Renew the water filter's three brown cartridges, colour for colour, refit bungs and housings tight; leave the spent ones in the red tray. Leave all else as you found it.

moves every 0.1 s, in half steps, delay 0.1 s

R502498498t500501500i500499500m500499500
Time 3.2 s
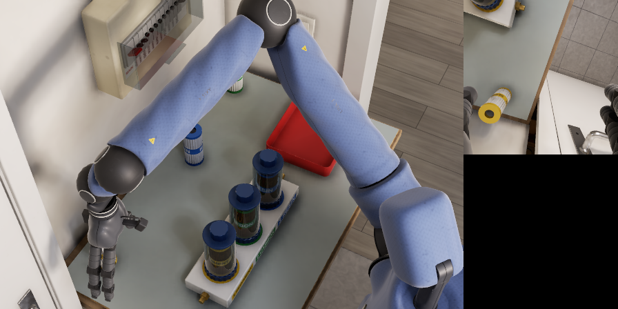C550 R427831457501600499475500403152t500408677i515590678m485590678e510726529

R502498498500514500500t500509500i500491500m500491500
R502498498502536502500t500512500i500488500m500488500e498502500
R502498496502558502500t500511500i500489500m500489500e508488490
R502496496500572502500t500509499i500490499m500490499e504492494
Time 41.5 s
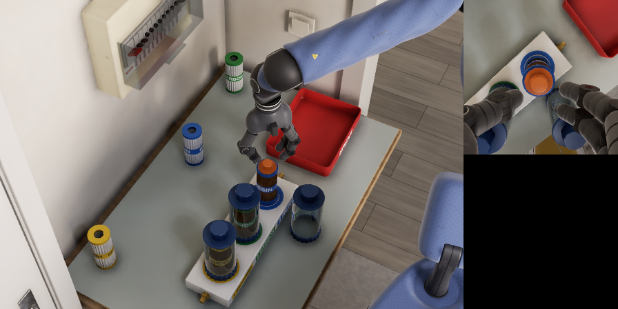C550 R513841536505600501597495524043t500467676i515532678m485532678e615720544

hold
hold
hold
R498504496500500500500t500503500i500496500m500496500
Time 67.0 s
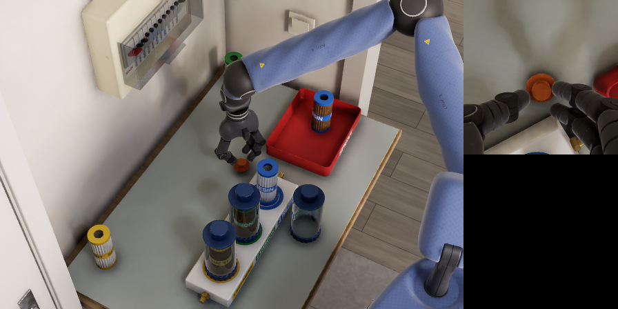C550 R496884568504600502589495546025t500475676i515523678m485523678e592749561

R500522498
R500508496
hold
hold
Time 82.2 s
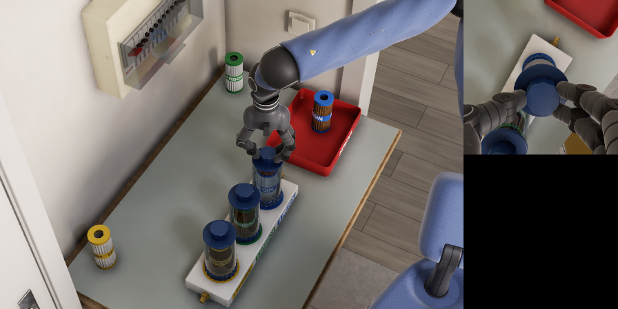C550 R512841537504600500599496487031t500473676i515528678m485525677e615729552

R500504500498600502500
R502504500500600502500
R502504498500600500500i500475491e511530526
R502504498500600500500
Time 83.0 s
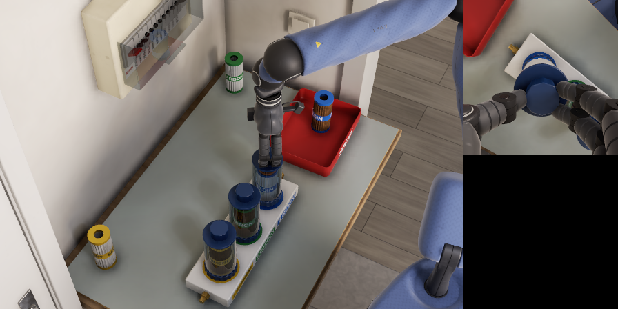C550 R512841538500600496500496400031t500472676i515528677m485525677e619740561

R504504496500600500500
R504504494500598500500e510510508
R504502494500594502500e512486492
R502502494500594500500e510490494
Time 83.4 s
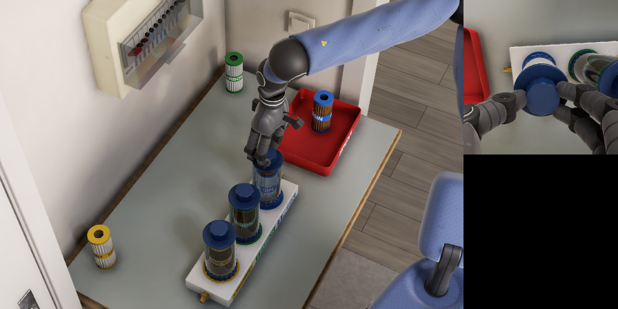C550 R513841538497600497435496424031t500473676i515528677m485525677e621743563

R502504492500596500500
R502504492500598500500e500518512
R502504492500596502500e500512510
R500502492500592502500e502486490
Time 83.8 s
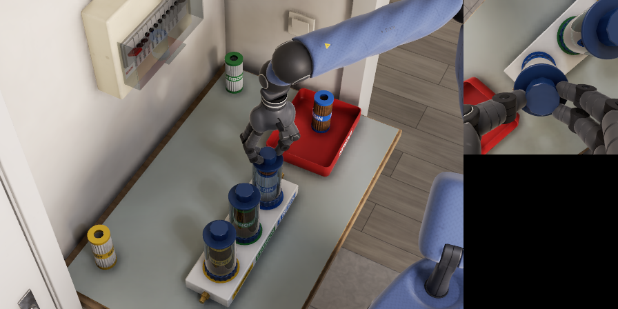C550 R514841538496600500402496483031t500473676i515528677m485525677e622742563

R500502492500568500500e502480486
R500502494500534500500e500490492
hold
hold
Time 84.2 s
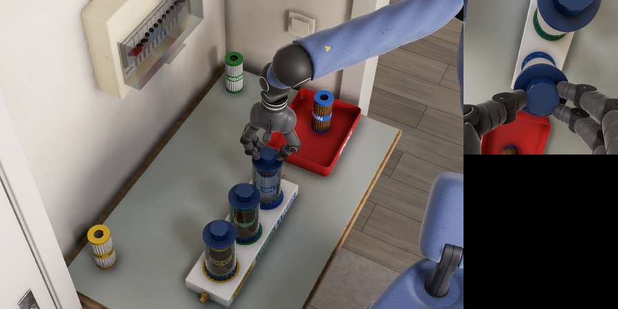C550 R514841538496600501405496530031t500473676i515528677m485525677e622739560

Rt500528489i500477493m500479493
Rt500514496i500489497m500490497e502496498
R498500494500498500500t500499500i500499500m500500501e502486490
R498498494500496496500t500498500i500501500m500501500e494480484
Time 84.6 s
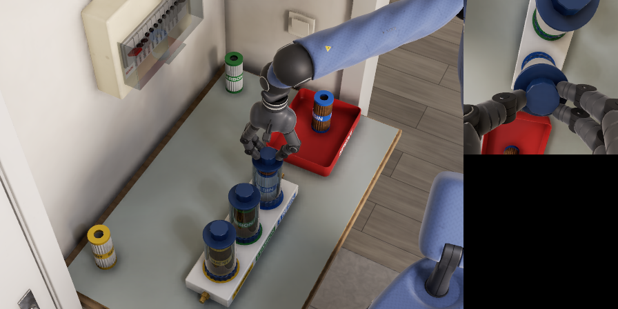C550 R514841538496600501405496531032t500472676i515528678m485526677e622738560

R498498494498488492500t500497500i500502500m500503500e484478480
R498500496500456494500t500497500i500503500m500504500
R498500496500422496500t500497500i500503500e496482486
R500498498500404498500
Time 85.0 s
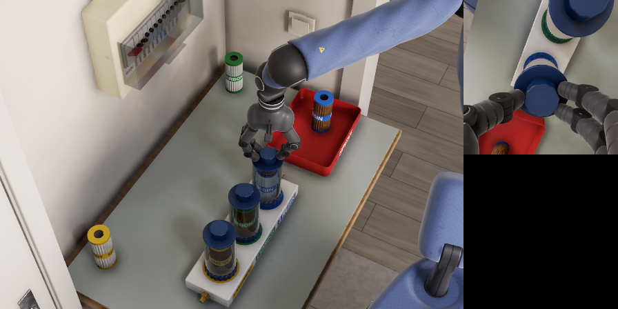C550 R513841537500600500400500509040t500468676i515531678m485529678e620733556

R498496500500400500500m500502500e500482484
R498498500502400500500t500499500i500501500m500503500
R498498498502400500500t500498500m500503500
R496498496500402498500i500501500e498484486
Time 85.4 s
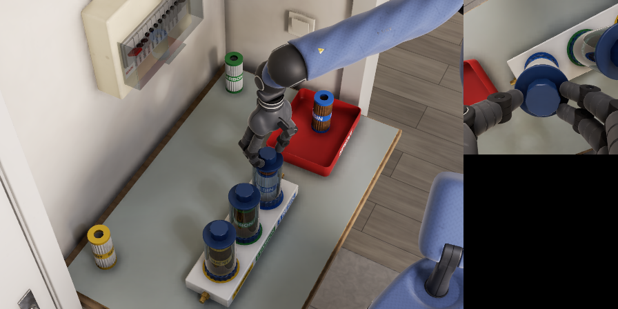C550 R513841538500600500419500441043t500466676i515533678m485532678e620729552

R496498496500404498500e496490492
R496496496502404500500m500501500
R498498496502402500500
R498498496500402498500
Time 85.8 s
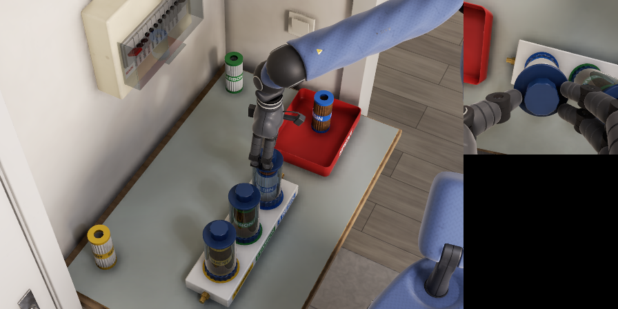C550 R513841538500600500476500403046t500465676i515534678m485534678e619726550

R498498496500400498500e498484484
R498496496500400500500
R500496494502398500500e502482480
R498498494502398500500
